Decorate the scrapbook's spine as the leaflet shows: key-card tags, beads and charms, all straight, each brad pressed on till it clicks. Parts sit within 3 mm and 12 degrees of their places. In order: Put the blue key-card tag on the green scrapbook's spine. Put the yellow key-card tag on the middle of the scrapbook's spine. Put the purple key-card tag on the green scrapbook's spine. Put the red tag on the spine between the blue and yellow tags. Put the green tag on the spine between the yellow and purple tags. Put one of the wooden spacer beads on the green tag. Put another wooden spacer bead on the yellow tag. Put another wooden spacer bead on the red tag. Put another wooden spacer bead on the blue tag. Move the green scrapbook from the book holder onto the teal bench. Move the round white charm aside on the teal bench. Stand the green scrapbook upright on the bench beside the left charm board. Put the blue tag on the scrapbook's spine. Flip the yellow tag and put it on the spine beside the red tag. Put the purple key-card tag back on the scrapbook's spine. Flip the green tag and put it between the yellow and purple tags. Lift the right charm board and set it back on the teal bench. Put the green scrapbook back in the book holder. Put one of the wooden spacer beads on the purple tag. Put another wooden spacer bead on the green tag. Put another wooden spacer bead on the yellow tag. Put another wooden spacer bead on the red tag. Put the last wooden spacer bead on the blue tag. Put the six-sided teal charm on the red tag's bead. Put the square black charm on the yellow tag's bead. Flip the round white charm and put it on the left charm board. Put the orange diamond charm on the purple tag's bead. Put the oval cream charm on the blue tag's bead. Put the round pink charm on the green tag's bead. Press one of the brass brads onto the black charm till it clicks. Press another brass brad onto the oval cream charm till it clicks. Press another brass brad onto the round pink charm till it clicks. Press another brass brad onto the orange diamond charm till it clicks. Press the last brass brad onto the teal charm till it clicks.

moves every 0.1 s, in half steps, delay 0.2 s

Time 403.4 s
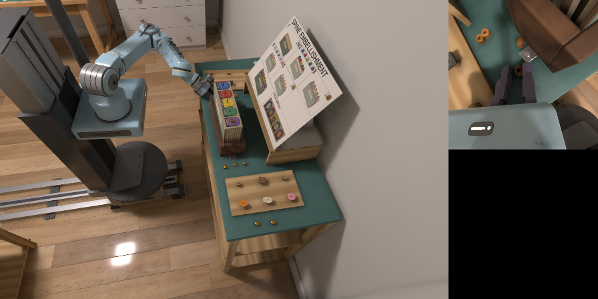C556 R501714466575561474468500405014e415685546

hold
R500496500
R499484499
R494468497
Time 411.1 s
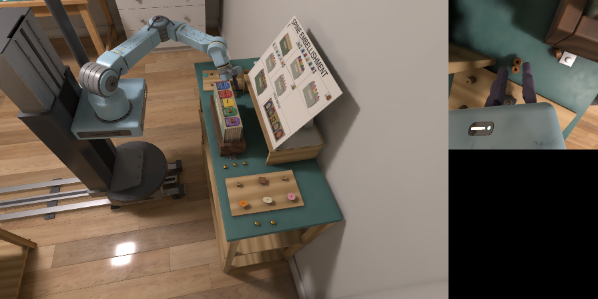C556 R521710474538582456425500434026e432672539

R507516498501500499500
R506508503
R503500503
hold
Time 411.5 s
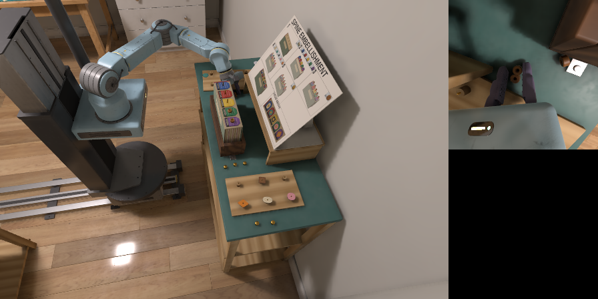C556 R523714473538582457425500434026e434675538

R500500500500500500486
hold
hold
hold
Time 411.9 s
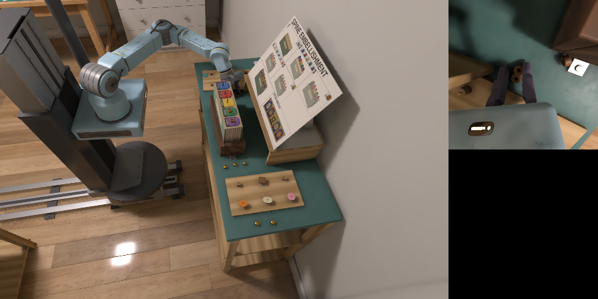C556 R523715473538582457425500434021e434675538

R500500500500500500494
hold
R500498500
R501484499
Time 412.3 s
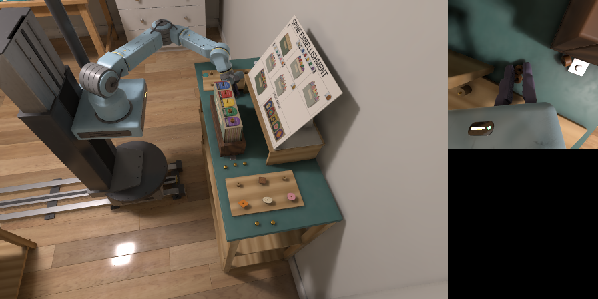C556 R523715473538582457425500434015e434675538

R500466497500498500500
R498444490500492500500e501466499
R495428485500486500500e504456496
R495416479500482500500e503444494
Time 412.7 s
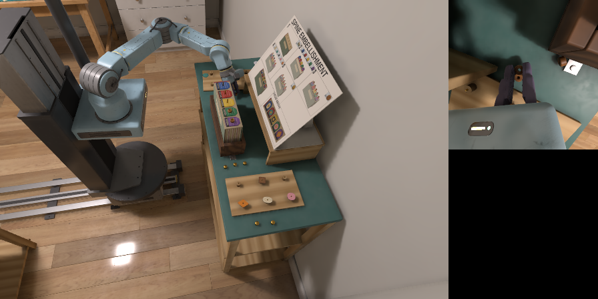C556 R523709472539582457426500433015e434673538

R495408476500476500500e508436488
R495402473500472500500
R494404471500468500500
R493412464500468500500
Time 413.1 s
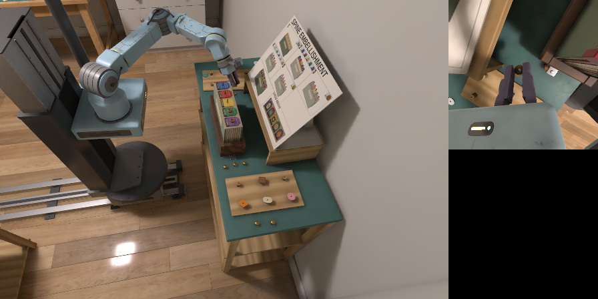C556 R522690468545582464437500422015e435661536

R489416452500466500500e515422465
R483428438500466500500e521426457
R480446427500468500500e527430449
R478464415500468500500e536434440
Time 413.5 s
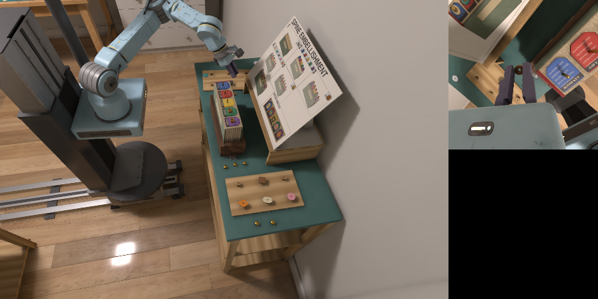C556 R520671459553582476459500409015e437643531

R476482408500468500500e541440432
R476496410499472501500e542452430
R476500416499478501500e541460432
R480504427501484501500e537470439
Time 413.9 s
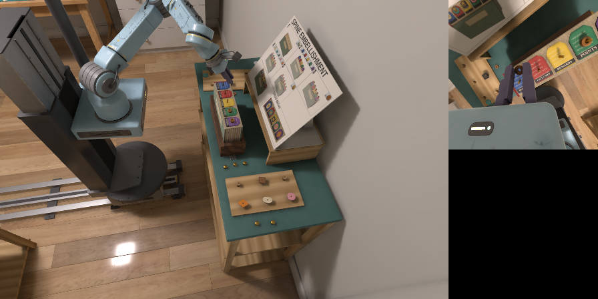C556 R515665440557582490482500402015e444629518

R483506441501490501500
R488510462500494500500
R493512478
hold
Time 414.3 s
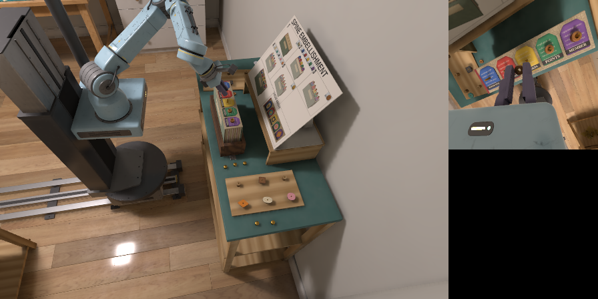C556 R511665425557582496493500400015e452622505

R500502497
hold
hold
R511500499
R521502500
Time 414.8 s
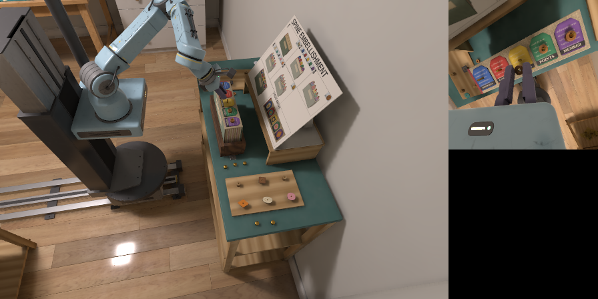C556 R510667423557582496493500400015e454622502

R518506501
R510510501
R503510500
R501512499
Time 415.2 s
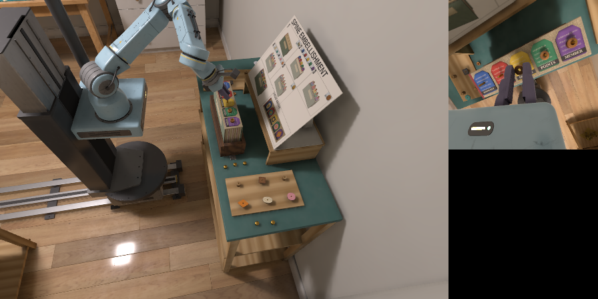C556 R513667423557582496493500400015e455623502

R500514500
R500518500
R500520500
R500520500e509516502
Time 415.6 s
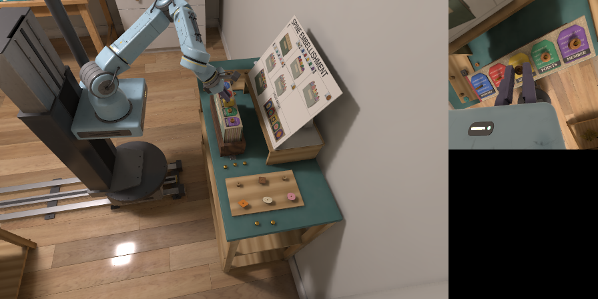C556 R514670423557582496493500400015e456624502

hold
R500504500
hold
hold
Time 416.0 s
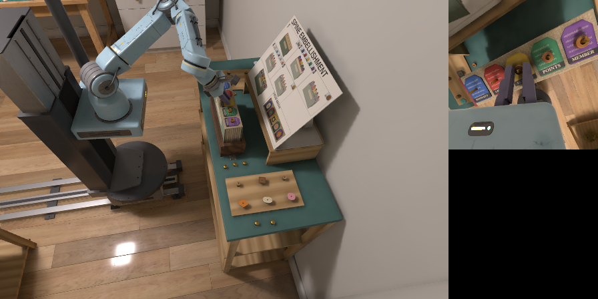C556 R514674423557582496493500400015e457627502

R500500500500500500510
R500500500500500500507
hold
hold
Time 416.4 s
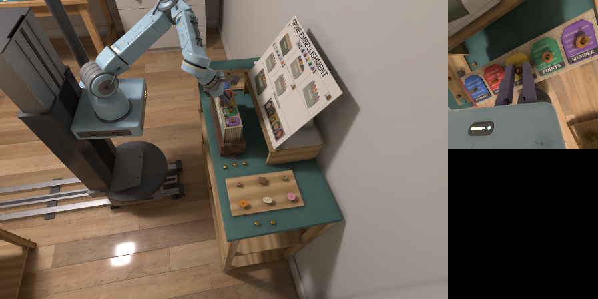C556 R514674423557582496493500400016e457627502

R500496500
R500482497
R500464500
R502448518500498500500
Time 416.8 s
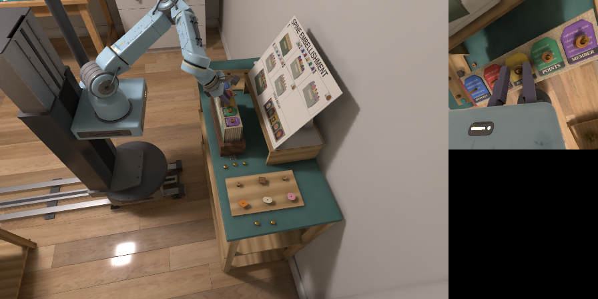C556 R514674423557582496493500400022e457626502

R505442542499498499504
R509454570500498497500e457494547
R511474594500498497500e452510562
R515492606500496497500e448518566
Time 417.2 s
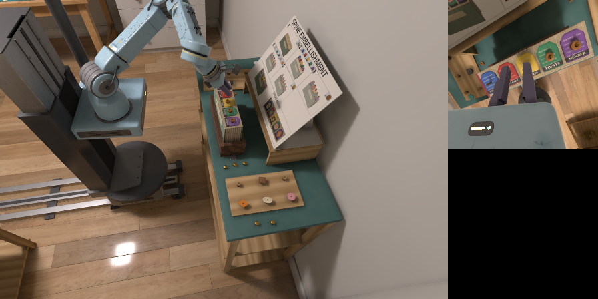C556 R514663427558582497494500400022e452621504

R513504604500496497500e449524565
R513526596501496496500e459536560
R512548587500496494500
R509572573498496496500
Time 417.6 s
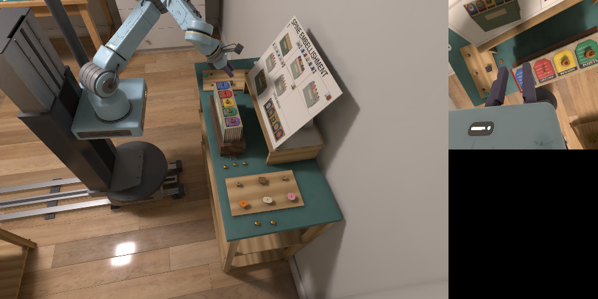C556 R517661449559581498497500400026e441625518

R507586558500496497500
R506594544501496496500e493562534
R504598537501496496500e499572531
R504596531500496497500
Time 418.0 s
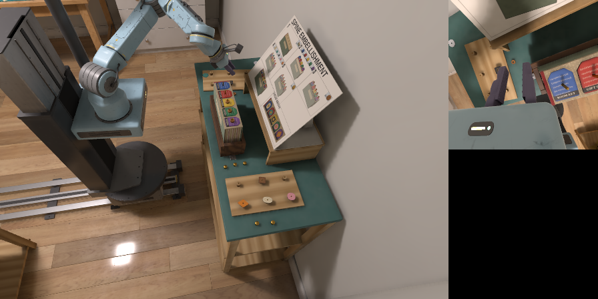C556 R519675465562579499499500400026e435636528

R503594527
R502580521500498497500
R501564517
R502546513e498536509
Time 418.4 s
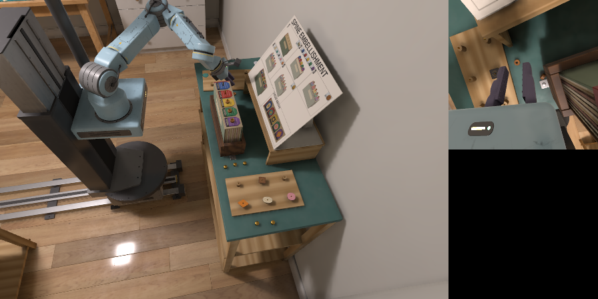C556 R520696473563577501502500400026e435650534

R500530508e500530506
R499514504e500516503
Re500502500
hold
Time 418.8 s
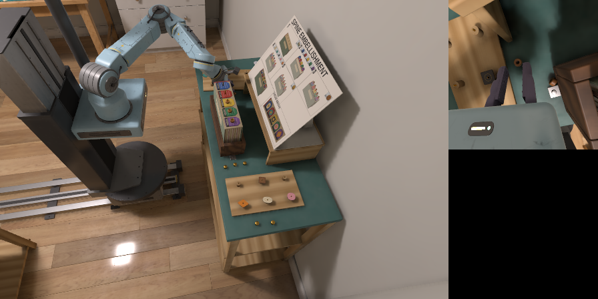C556 R520707475564577501502500400026e435659536

hold
R510512501
R518526501
R518532501
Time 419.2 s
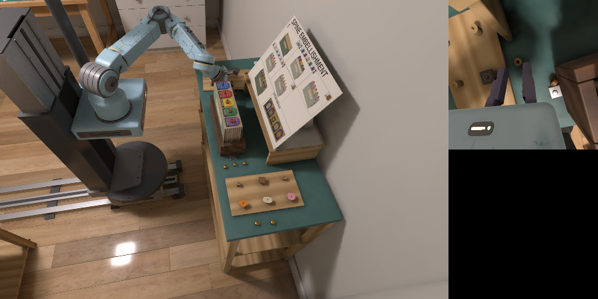C556 R520708476564577501502500400026e434659536

R511528502
R506516505
R502508507
hold
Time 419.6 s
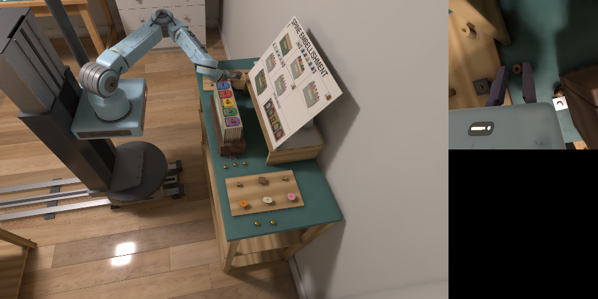C556 R524713476564577501502500400026e437663536

hold
R500500500500500500486
hold
hold
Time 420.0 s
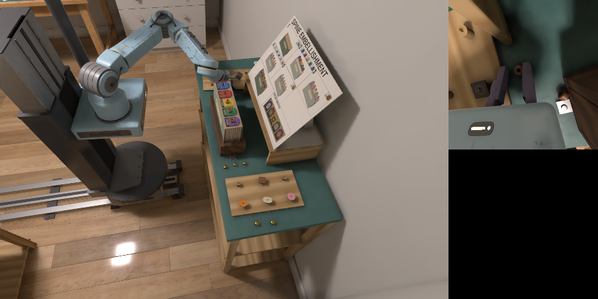C556 R524714477564577501502500400026e437664536

hold
R500496500500500500495
R499482499
R498466496
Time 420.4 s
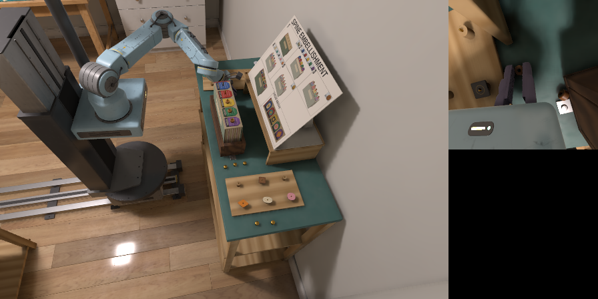C556 R524714477564577501502500400015e436664536

R495444490e501466493
R492424482
R492410476
R492402473e498428482
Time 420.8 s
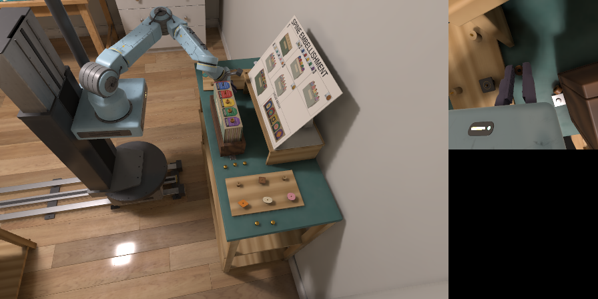C556 R523707476564577502502500400014e436659535

R490402472e496432480
R487402469e498438479
R484408461
R481414450
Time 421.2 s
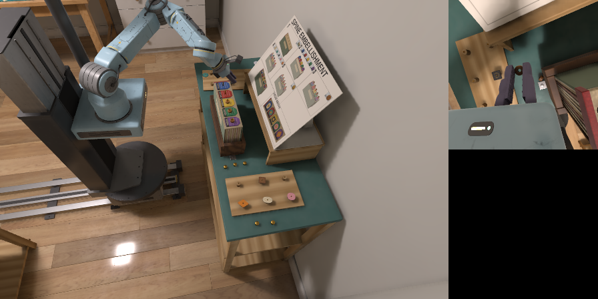C556 R521686470564576502502500400014e436644532

R476430435
R470448421e522450455
R468472414e531464455
R469492415e535472453
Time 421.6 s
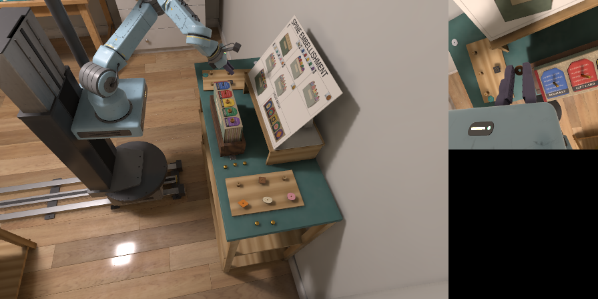C556 R517668459564577502502500400014e436630525

R471502425e533478455
R476506437e529484462
R484510461
R492512476
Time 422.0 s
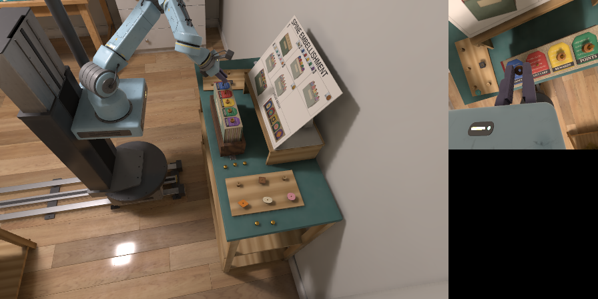C556 R510664441564576502502500400014e443623515

R497508489
R500504497
hold
hold
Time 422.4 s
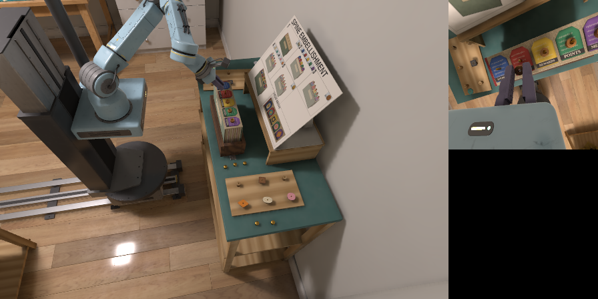C556 R508667435564577502502500400014e447622511

R511500502
R523500502
R520506502
R511510502
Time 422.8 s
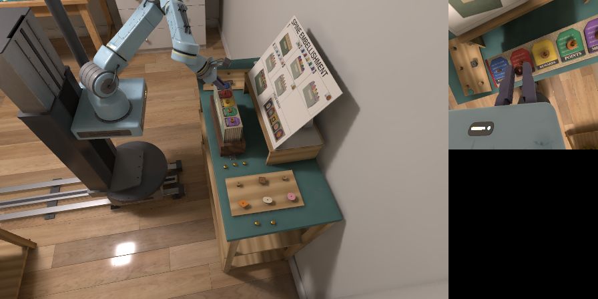C556 R509667435564577502502500400014e447622511

R504512501
R501512499
R500516500
R500518500
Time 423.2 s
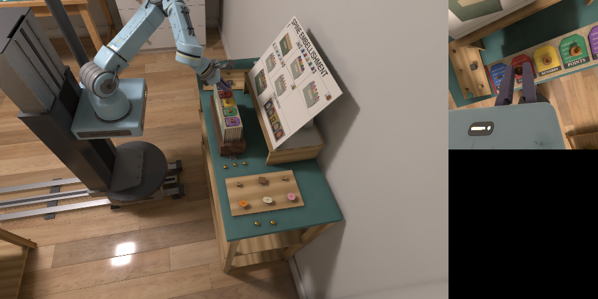C556 R512669435564577501502500400014e448624510

R500520500
R500518500
R500512500
hold
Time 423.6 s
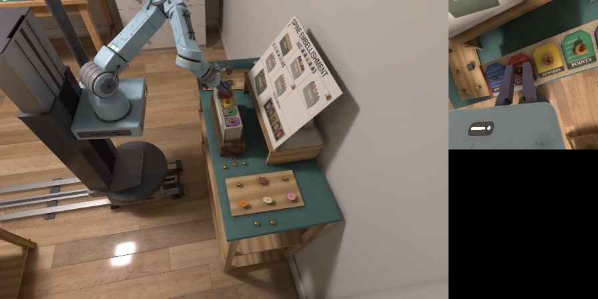C556 R512673435564577502502500400014e449625510

hold
hold
R500500500500500500510
R500500500500500500507
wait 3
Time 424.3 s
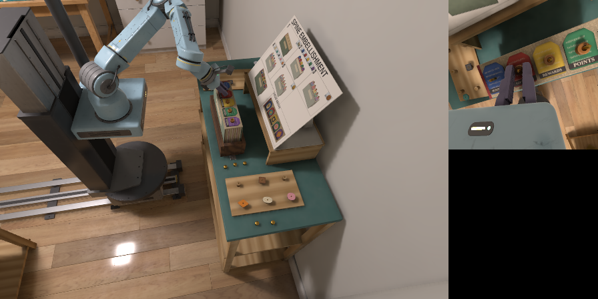C556 R512674435564577501502500400014e450626511

hold
R500490497e500502500
R501472496500502500500e497494497
R499462507500508500500
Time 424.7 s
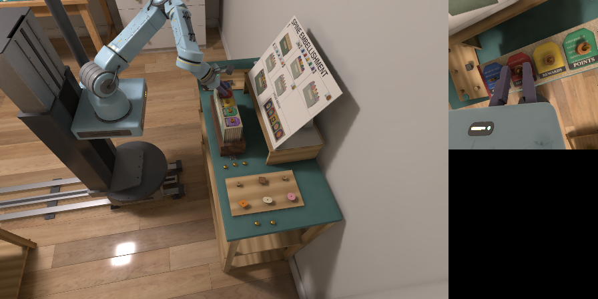C556 R512674435564577502502500400021e450626511

R494460533499520499500
R494470554497530497500
R493484564497536497500
R493496561497538497513e444562576
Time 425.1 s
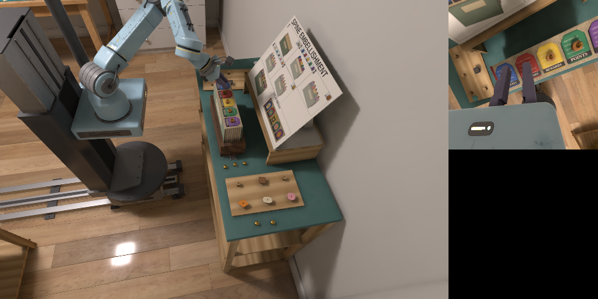C556 R511666439565576494492499400021e445625514

R490498561498538496500e448568569
R491502557497538497500
R494508551497538497500
R494516548497538497500
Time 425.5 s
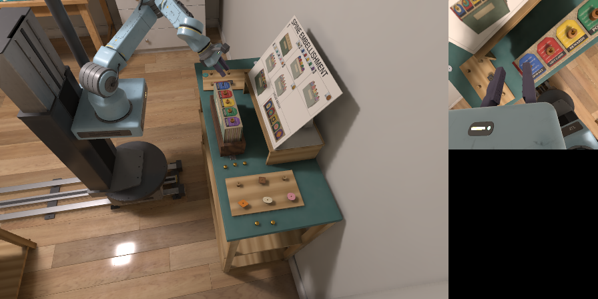C556 R509664453562574475464499407034e433637531

R493524543497538497500
R495532536498536496500
R497542530498536496500e488568519
R498548520499536499500e495568514
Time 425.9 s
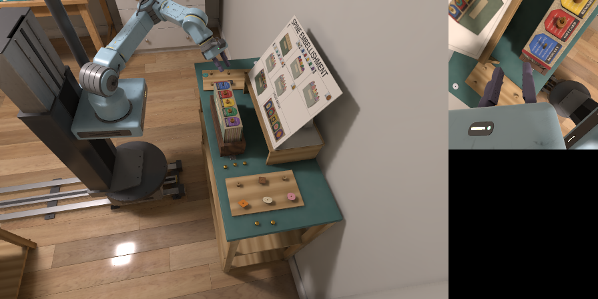C556 R508669463554572457439497421034e425650540

R498554514499538499500e500564508
R497556506497538497500e504562504
R499560501497538497500e513562498
R500564497498536496500
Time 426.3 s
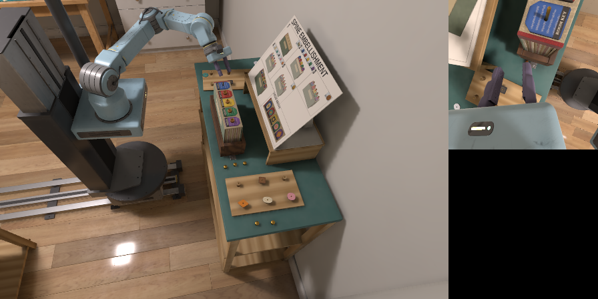C556 R507679467541571442420498441034e423665543

R501570496498536496500
R501574496499536499500
R500568497499530499500
R500556497499520499500
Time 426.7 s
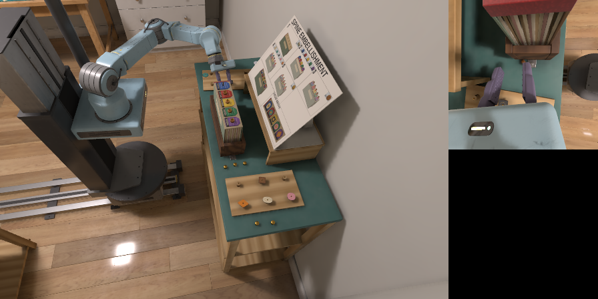C556 R507694466525569432406499465034e426677542

R501540499
R501522499e499518499
R500508500501500499500e503512497
Re500502500
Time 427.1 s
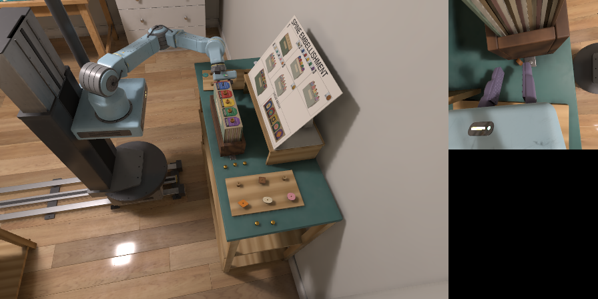C556 R507705466516568429403499477034e428684540

R500500500
hold
R503506497
R504516490
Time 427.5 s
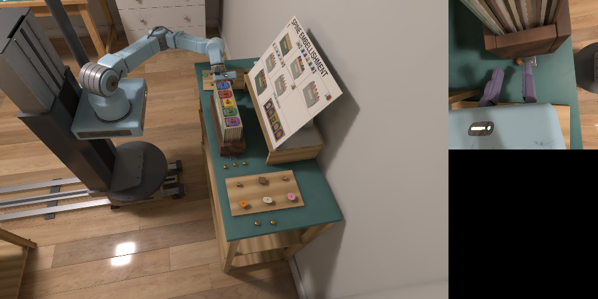C556 R507706466517568429403500477034e428686540

R504524484
R504526484
R504522490
R507514495
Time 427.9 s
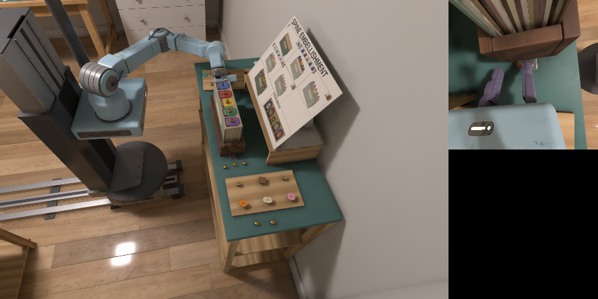C556 R508709463517568429403500477034e429687540

R508506500
R510502504
R510500507
R510498507
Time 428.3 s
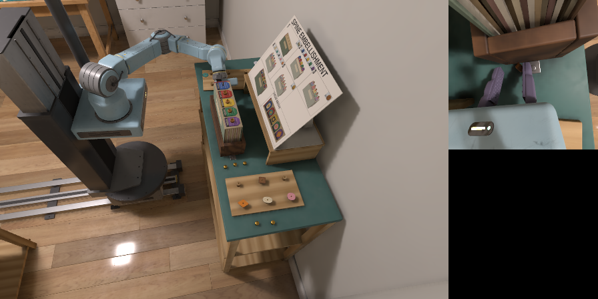C556 R510712463517568429403500477034e430689539

R505492510
R496482513
R492476515
R492476512
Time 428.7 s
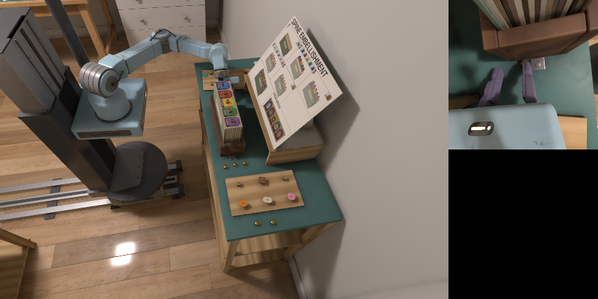C556 R511711465517568429403500477034e431688538

R495484509
hold
hold
hold
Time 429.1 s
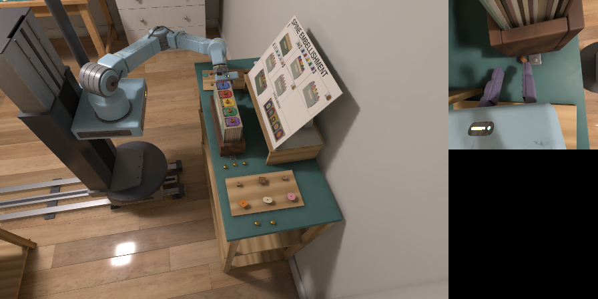C556 R510707467517568429403500477034e429685540

R497506492490500499500e493532499
R495512485481500497500e490556496
R495516482478500494500
R495516479480500495500e488546495
R496518483486500498500e490522499
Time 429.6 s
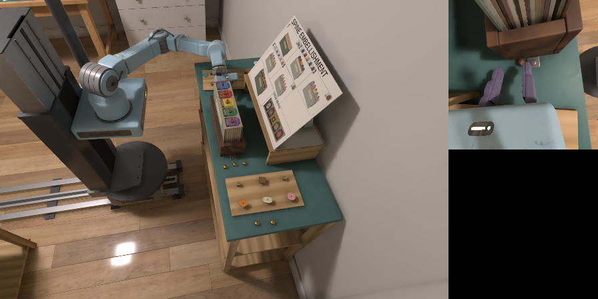C556 R509708465518563424403500477034e428691539

R501518490e497506500
R506512497
R510504501
R511500502
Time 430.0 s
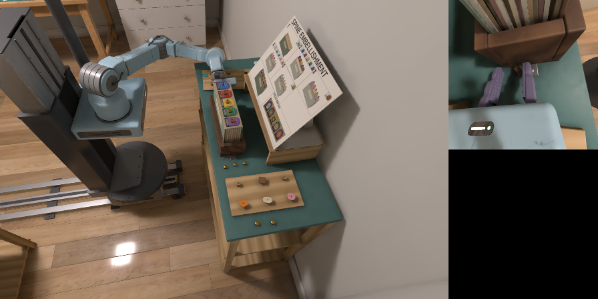C556 R508712462519554418403500477034e426697539

R511500502
R511500502
R507496504500500500496
R502490507503502500500
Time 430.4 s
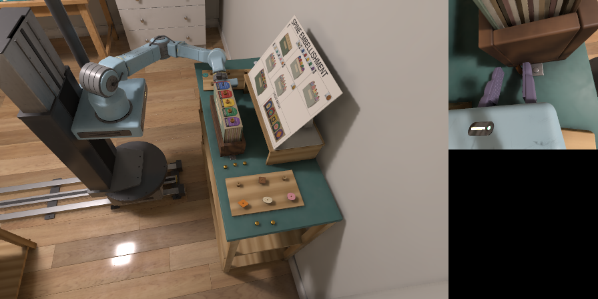C556 R511712462519554418403500477034e428697538

R493482510507504501500
R491480513516510504500
R491482516521516503500
R492486515519514503500
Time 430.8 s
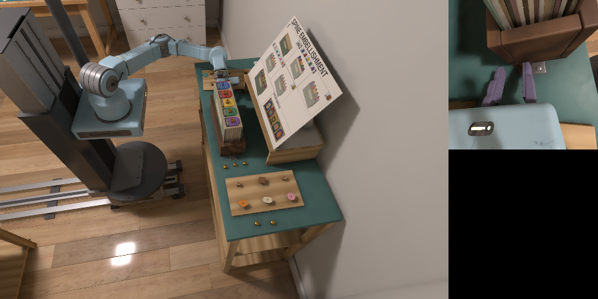C556 R511710464518557419402500479030e429694539

R495490512514510502500
hold
hold
hold
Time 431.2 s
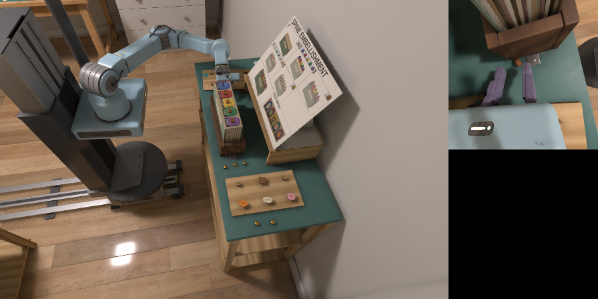C556 R509707467509567427401500488030e431682539

hold
R500504494496496499500
R501510490490492499500
R502512486483490498500
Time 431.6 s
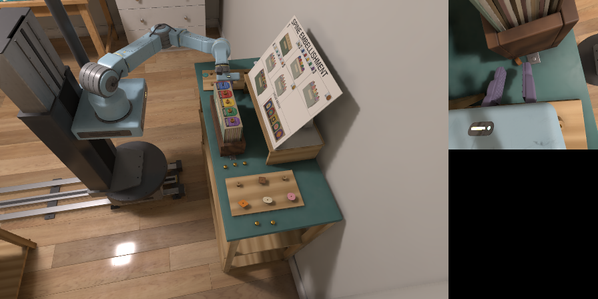C556 R510707467509568427401500488030e432681539

R502512483481488497500
R502514486484488496500
R504514490489492498500
R504514493493496499500
